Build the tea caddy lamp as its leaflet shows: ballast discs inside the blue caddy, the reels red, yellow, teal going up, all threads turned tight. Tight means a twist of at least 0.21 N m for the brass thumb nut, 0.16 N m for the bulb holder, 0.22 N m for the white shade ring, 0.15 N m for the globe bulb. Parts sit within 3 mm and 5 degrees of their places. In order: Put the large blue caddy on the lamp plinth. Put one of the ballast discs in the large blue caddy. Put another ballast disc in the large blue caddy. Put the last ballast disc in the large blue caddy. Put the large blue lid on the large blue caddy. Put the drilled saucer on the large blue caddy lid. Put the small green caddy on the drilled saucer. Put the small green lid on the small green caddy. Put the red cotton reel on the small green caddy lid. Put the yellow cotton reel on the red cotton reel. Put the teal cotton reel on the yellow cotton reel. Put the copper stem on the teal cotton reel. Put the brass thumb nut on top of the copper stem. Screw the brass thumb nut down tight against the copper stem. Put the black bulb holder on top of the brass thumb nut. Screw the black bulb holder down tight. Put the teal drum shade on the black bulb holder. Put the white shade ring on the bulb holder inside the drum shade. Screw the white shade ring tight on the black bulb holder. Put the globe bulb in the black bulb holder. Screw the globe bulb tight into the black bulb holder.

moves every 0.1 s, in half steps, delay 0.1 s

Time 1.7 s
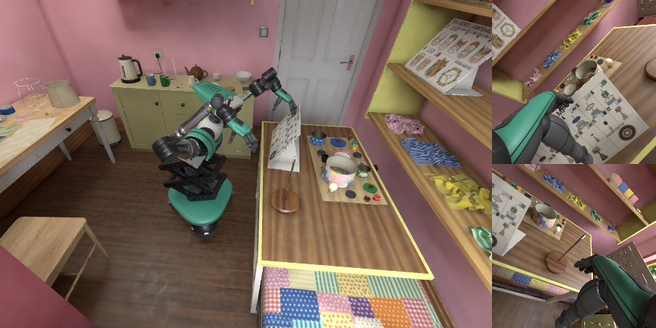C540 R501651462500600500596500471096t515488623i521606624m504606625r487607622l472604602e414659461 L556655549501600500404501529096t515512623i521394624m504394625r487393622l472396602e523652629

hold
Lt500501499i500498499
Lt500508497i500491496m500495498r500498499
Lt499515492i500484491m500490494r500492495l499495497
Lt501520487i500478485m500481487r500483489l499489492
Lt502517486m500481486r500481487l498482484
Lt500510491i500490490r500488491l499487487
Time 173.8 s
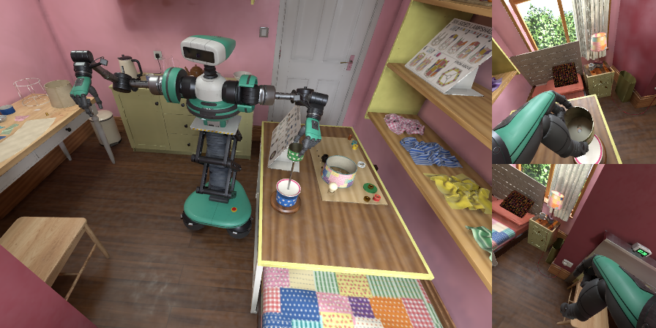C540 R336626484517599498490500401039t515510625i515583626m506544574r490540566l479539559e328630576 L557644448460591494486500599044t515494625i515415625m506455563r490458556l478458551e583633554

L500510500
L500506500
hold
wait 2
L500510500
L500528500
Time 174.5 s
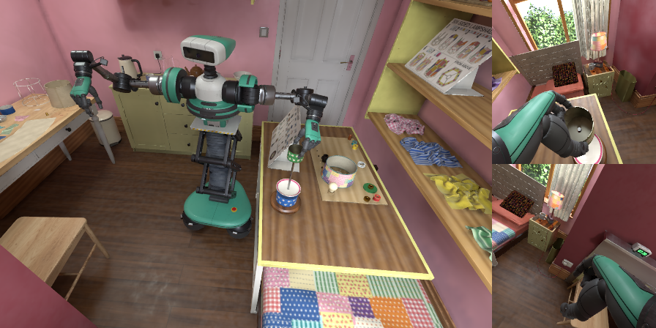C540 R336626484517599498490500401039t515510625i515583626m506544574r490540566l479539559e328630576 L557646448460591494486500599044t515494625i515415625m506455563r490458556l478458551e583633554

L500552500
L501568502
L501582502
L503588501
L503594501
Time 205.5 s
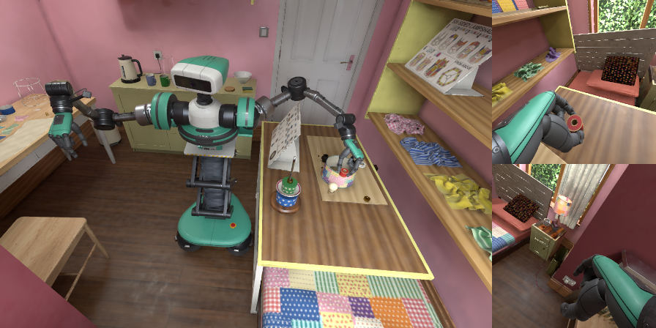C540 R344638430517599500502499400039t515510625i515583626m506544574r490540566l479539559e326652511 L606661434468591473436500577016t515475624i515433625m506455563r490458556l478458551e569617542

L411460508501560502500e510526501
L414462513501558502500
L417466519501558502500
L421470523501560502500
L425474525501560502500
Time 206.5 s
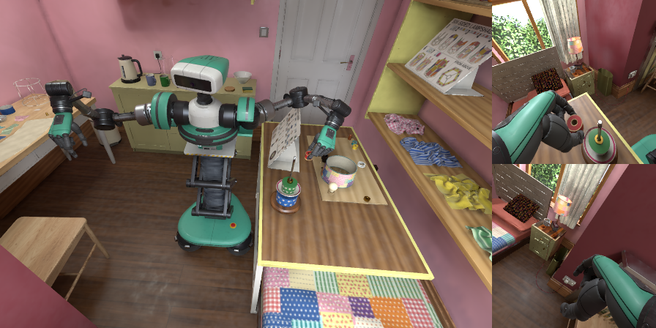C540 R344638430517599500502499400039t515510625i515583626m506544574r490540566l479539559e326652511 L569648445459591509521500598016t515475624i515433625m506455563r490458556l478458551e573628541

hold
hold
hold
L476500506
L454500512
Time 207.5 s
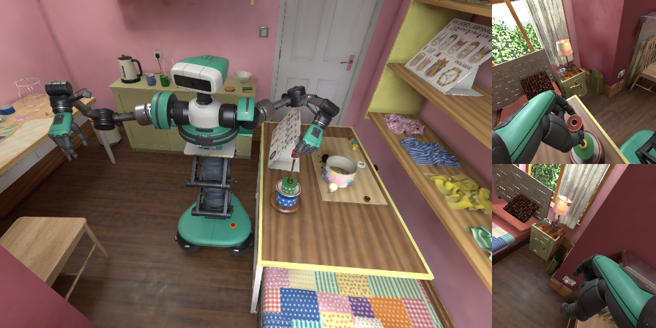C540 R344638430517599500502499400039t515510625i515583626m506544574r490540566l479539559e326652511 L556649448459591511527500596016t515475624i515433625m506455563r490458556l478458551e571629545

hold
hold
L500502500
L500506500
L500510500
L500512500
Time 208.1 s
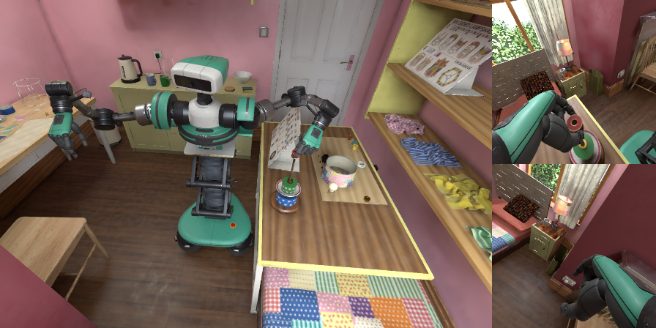C540 R344638429517599500502499400039t515510625i515583626m506544574r490540566l479539559e326652511 L557649448459590511527500596016t515475624i515433625m506455563r490458556l478458551e571629545

L500510500
L500506500
hold
hold
hold
L500512500
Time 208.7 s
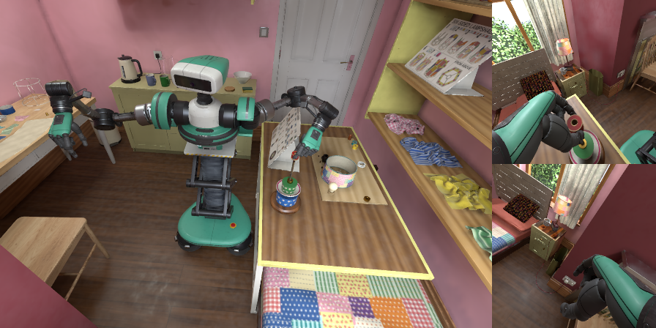C540 R344638430517599500502499400039t515510625i515583626m506544574r490540566l479539559e326652511 L557651448459590511527500596016t515475624i515433625m506455563r490458556l478458551e571629546

L500532500
L500558500
L500576500
L500590500
L500600500
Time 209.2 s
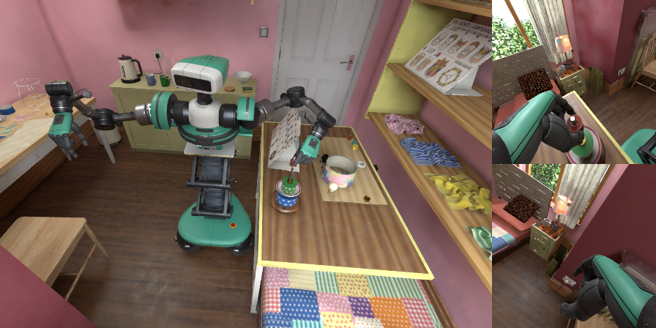C540 R344638430517599500502499400039t515510625i515583626m506544574r490540566l479539559e326652511 L557664448459590511527500596016t515475624i515433625m506455563r490458556l478458551e570630547

L500594500
L501580502
L501556502
L500536500
L500518500
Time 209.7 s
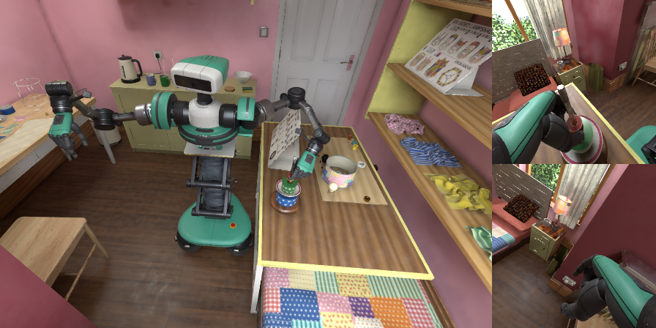C540 R344638429517599500502499400039t515510625i515583626m506544574r490540566l479539559e326652511 L557683448459590511527500596016t515475624i515433625m506455563r490458556l478458551e570632548

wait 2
Lr500499500
Lt500495499i500505499
Lt500501500i500499500r500501500
Lr500501500
Lt500502500i500498500
Lt500502500i500498500
Lt500503500i500497500
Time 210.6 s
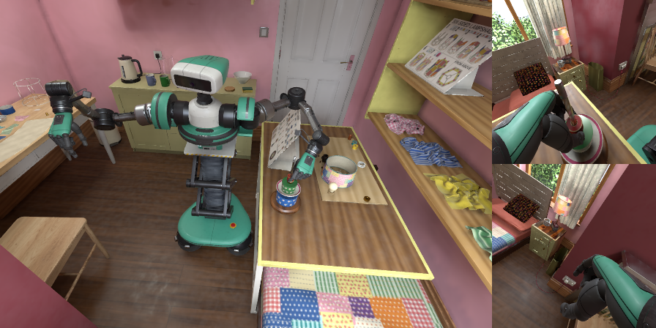C540 R344638429517599500502499400039t515510625i515583626m506544574r490540566l479539559e326652511 L557685448459591511527500596019t515477624i515431625m506455563r490458556l478458551e570632548

Lt500508500i500491500m500501505r500501502l500501501
Lt500510500i500488500m500501506r500501506l501502505
Lm500500506r500501505l500502504
Lm500500506l501501506
Lt500502500m500501505r500500502
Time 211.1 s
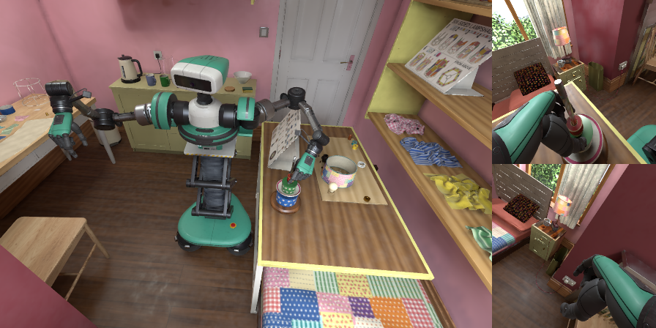C540 R344638429517599500502499400039t515510625i515583626m506544574r490540566l479539559e326652511 L557685448459591511527500596035t515487624i515419625m506456569r490459561l478460555e570632548

Lm500501504r500500502l501500504
Lr500500502l500500502
Lm500500501r500500502
Lr500500502
Lr500500502
L512494498
L534488491r500501501
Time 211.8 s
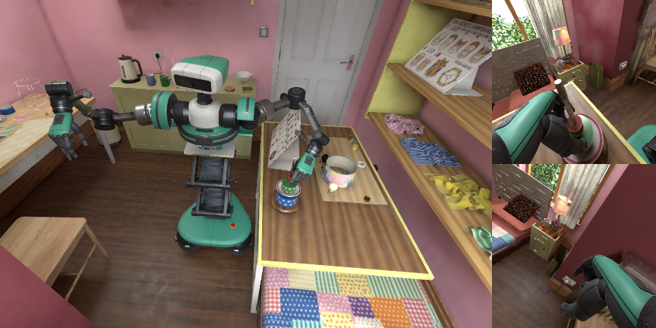C540 R344638429517599500502499400039t515510625i515583626m506544574r490540566l479539559e326652511 L557685448459591511527500596036t515489624i515418625m506457574r490459565l478461559e570632548

L558482482500490500500
L579476473500480500500
L587474471500466500500
L584474470500456500500
L576478472499448498500
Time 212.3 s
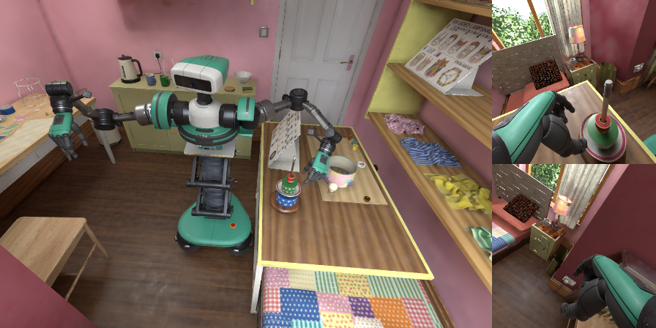C540 R344638429517599500502499400039t515510625i515583626m506544574r490540566l479539559e326652511 L573680443457590505511500599036t515489624i515418625m506457574r490460566l478461559e572632544

L568480474499446498500
L560482476499446498500
L554482477499446498500
L549484477499446498500
L546484479499446498500
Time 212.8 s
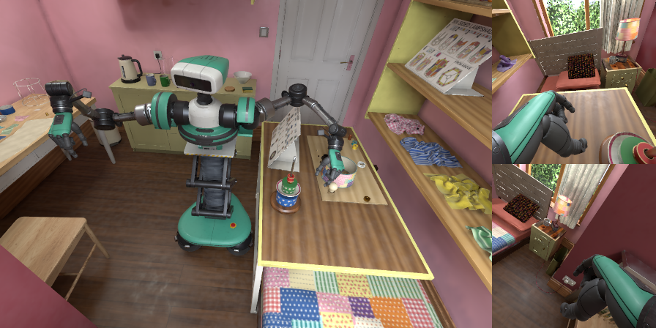C540 R344638429517599500502499400039t515510625i515583626m506544574r490540566l479539559e326652511 L589675436460590485466500594036t515489624i515418625m506457574r490460566l478461559e571626545

L540486482502450499500
L534488483502456499500
L526490486499464498500
L519492489499474498500
L511494494499484498500
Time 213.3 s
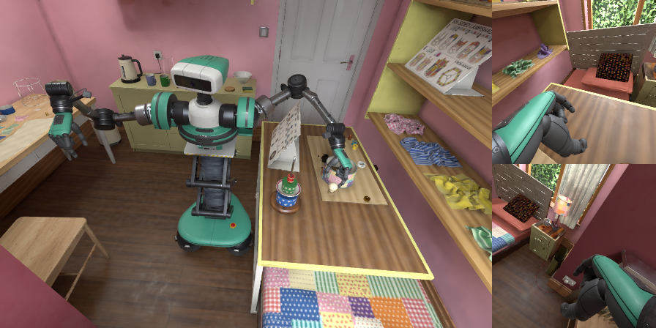C540 R344638429517599500502499400039t515510625i515583626m506544574r490540566l479539559e326652511 L599672431468591472433500575036t515489624i515418625m506457574r490460566l478461559e568614542

hold
hold
hold
B499500500
B493500500
L500500500 B482500500
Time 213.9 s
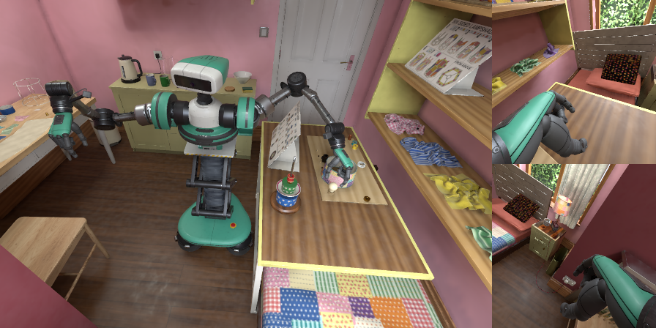C540 R344638430517599500502500400039t515510625i515583626m506544574r490540566l479539559e326652511 L600672431470591470430500571036t515489624i515418625m506457574r490460566l478461559e567611541

B469500500
B457500500
B446500500
B438500500
B433500500
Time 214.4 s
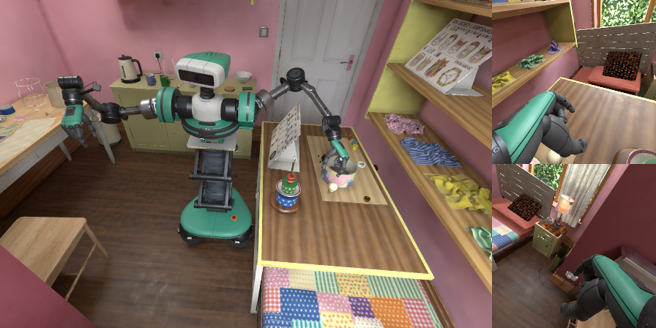C540 R345638449517599500502500400039t515510625i515583626m506544574r490540566l479539559e327652527 L601672450470591470430500571036t515489624i515418625m506457574r490460566l478461559e568611557

B430500500
B429501500
B431501500
B436500500
B443500500
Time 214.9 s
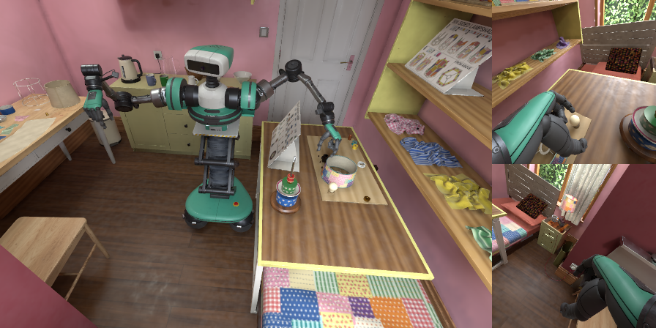C540 R348638484517599500502499400039t515510625i515583626m506544574r490540566l479539559e329652561 L604672485470591470430500571036t515489624i515418625m506457574r490460566l478461559e571611591

B453500500
B464500500
B477500500
B489500500
hold
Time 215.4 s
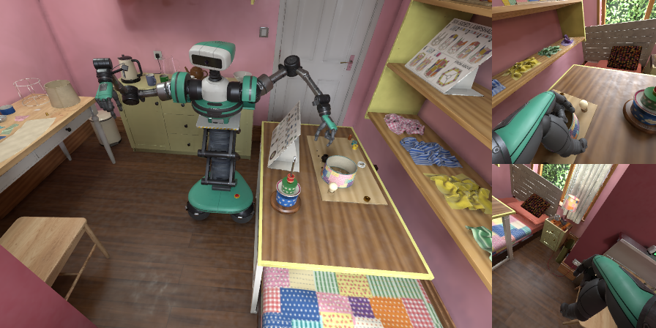C540 R349638503517599499502499400039t515510625i515583626m506544574r490540566l479539559e331652583 L605671504470591470430501571036t515489624i515418625m506457574r490460566l478461559e572611613

hold
hold
hold
hold
hold
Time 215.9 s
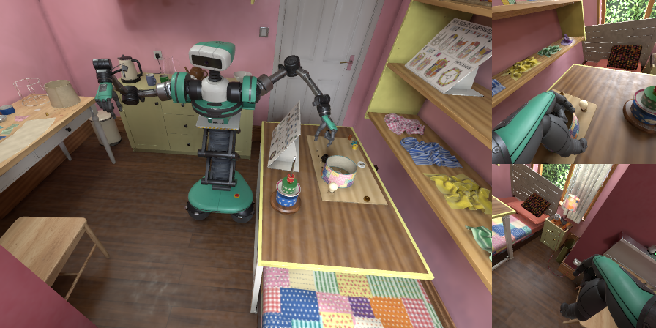C540 R349638503517599500502499400039t515510625i515583626m506544574r490540566l479539559e331652584 L605672504470591470430500571036t515489624i515418625m506457574r490460566l478461559e572611613

hold
hold
hold
hold
L521488500500496500500
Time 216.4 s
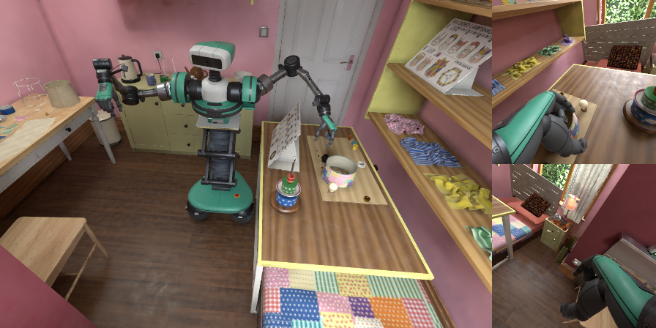C540 R349638502517599500502499400039t515510625i515583626m506544574r490540566l479539559e331652584 L605672503470591470430500571036t515489624i515418625m506457574r490460566l478461559e572611613

L546476500500492500500
L570462503500486500500
L585456506500482500500
L599454514500478500500
L608456525502474499500
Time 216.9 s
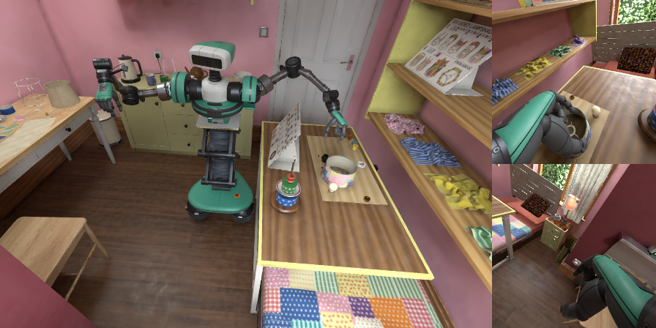C540 R349638502517599500502499400039t515510625i515583626m506544574r490540566l479539559e331652584 L619664504473591467423500564036t515489624i515418625m506457574r490460566l478461559e574612611

L609464540501470497500
L605476554501468497500
L599492569499466498500
L592506580500466500500e492490507
L581520590502464499500
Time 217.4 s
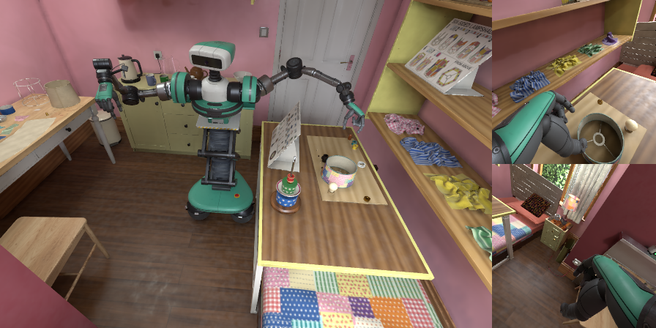C540 R349638502517599500502499400039t515510625i515583626m506544574r490540566l479539559e331652584 L646659517482591462409500542036t515489624i515418625m506457574r490460566l478461559e575612609

L573534595502464499500
L563546593501464497500
L558556593501464497500
L555564591502464499500
L554570586500464500500
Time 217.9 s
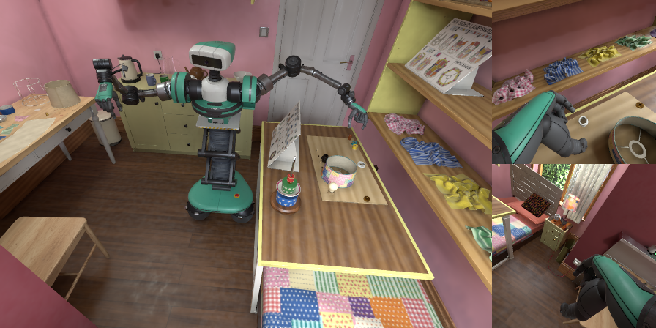C540 R349638502517599500502499400039t515510625i515583626m506544574r490540566l479539559e331652584 L663670540495591459401500512036t515489624i515418625m506457574r490460566l478461559e573611612

L554576578500464500500
L554582573502462499500
L555586566502462499500
L556590560502462499500
L558594552502462499500e537536430
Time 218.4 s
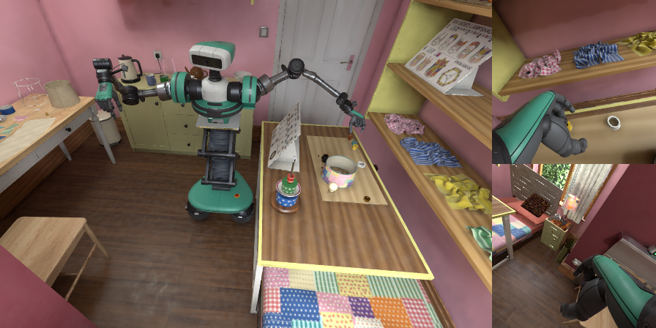C540 R349638502517599500502499400039t515510625i515583626m506544574r490540566l479539559e331652584 L677689559508591460402500481036t515489624i515418625m506457574r490460566l478461559e576613608

L557598546502462499500e536550425
L550592537502466499500e533560432
L540582528502472499500e526566444
L528564519502482499500e518558458
L517548511500488500500
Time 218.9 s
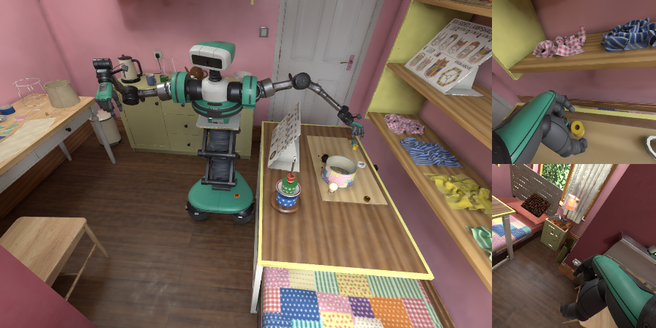C540 R349638502517599500502499400039t515510625i515583626m506544574r490540566l479539559e331652584 L689712569518592464411500455036t515489624i515418625m506457574r490460566l478461559e584626594

L508526502
hold
hold
hold
L497518504t500497500i500502500
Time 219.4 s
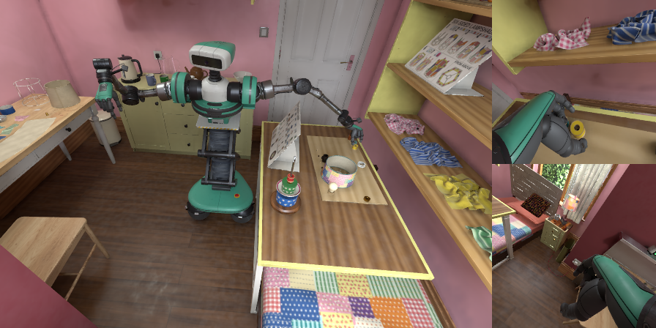C540 R349638502517599500502499400039t515510625i515583626m506544574r490540566l479539559e331652584 L690716570519591464412499452036t515489624i515418625m506457574r490460566l478461559e586632590

L497538506t500496500i500504500
L498546505t500498500i500502500
L499538503t500497500i500503500
L501522502502500499500t500501500i500499500
Lt500501500
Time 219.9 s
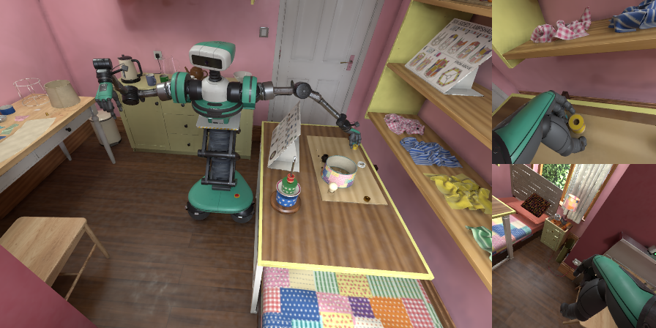C540 R349638502517599500502499400039t515510625i515583626m506544574r490540566l479539559e331652584 L690724570519591464412499452031t515485624i515421625m506457574r490460566l478461559e586637588

L501500502t500501500
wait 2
Lt500494500i500505500
Lt500489500i500511500
Lt500488500i500512500
Lt500489500i500511500
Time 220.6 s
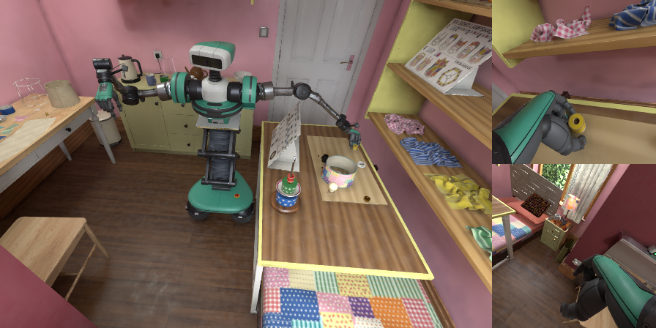C540 R349638502517599500502499400039t515510625i515583626m506544574r490540566l479539559e331652584 L690725571519592465412500452026t515482625i515425625m506457574r490460566l478461559e587638588

Lt500498500i500502500
Lt501495499i501506499m500500498r500499498l500500499
Lt501491497i502510497m500500497r500500497l501500497
Lm500500497
L500486500t500488497i501512497m500500497r500500497
L499462498i501510498m500500497r500500497l500500498
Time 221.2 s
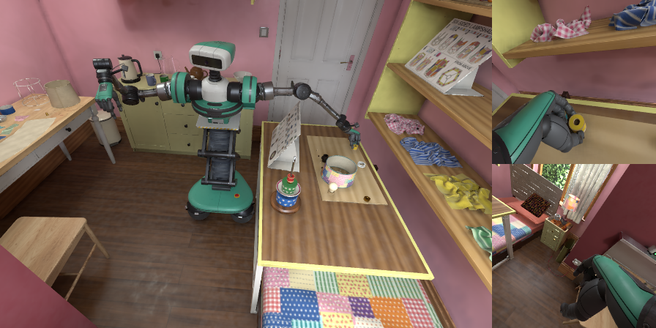C540 R349638502517599500502499400039t515510625i515583626m506544574r490540566l479539559e331652584 L690725571519592465412500452015t515475624i516433625m506457571r490460563l479461557e587638588

L492436493500504500500m500500497l500500498
L478416480500512500500t501489498i501511498m500500497r500500497l500500498
L458412461500522500500m500500497l500499498
L438420441500534500500
L423434426498542501500m500500497r500499498l500499498
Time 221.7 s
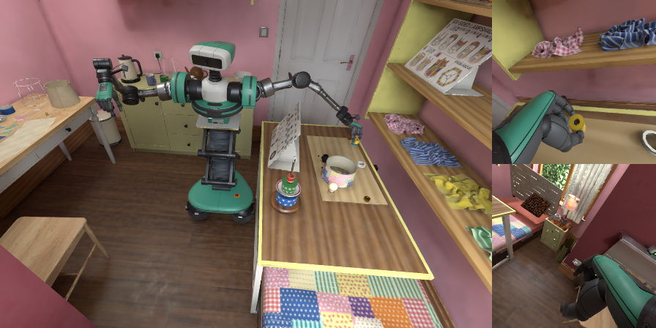C540 R349638502517599500502499400039t515510625i515583626m506544574r490540566l479539559e331652584 L685708566516592464408500460015t515474624i515433626m506456566r491460559l479460554e584624593

L417442420498546501500
L416448418498546501500
L415452417499544503500m500499499r499499499l500499499
L416452414499544503500
L420452412499542503500
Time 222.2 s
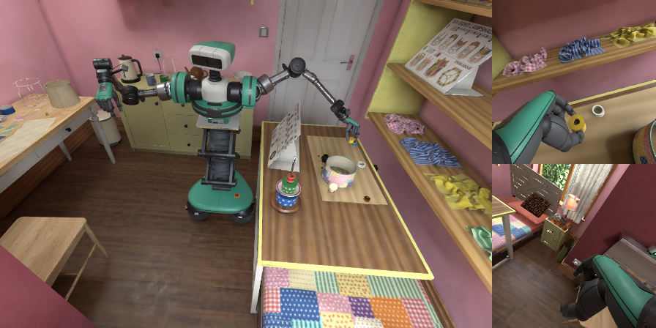C540 R349638502517599500502500400039t515510625i515583626m506544574r490540566l479539559e331652584 L664694546502592460400500496015t515474624i515433626m506456563r490459557l478459552e576609602

L423452410498542501500m500499499r500499499
L425452409498540501500
L427448408498538501500
L428448407501534502500e504504498
L429448404501534502500e507504487
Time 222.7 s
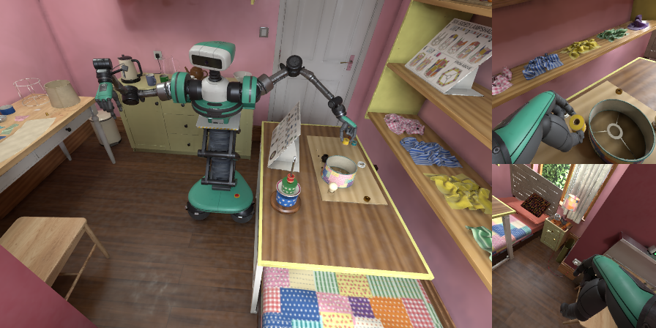C540 R349638502517599500502499400039t515510625i515583626m506544574r490540566l479539559e331652584 L645682523489592462404501529015t515474624i515433626m506455562r490458556l478458551e574609609

L432448405500532500500
L432446405498530501500
L430446406498530501500
L429448409499530503500
L427450410500528500500
